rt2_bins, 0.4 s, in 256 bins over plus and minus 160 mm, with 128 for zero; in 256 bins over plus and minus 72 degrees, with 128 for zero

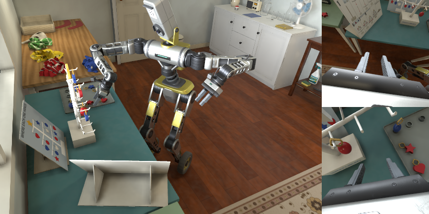R 450 -304 144, 35 -45 -82, -73 -68 7, 63. L 321 364 317, 59 -38 -72, -58 -81 -5, 36. Base. Camera 1339 731 1026, -70 -42 -58, -53 85 2

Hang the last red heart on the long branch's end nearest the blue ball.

0 62 82 111 148 147 139 110 128 128 128 128 128 128 172 128 128 128
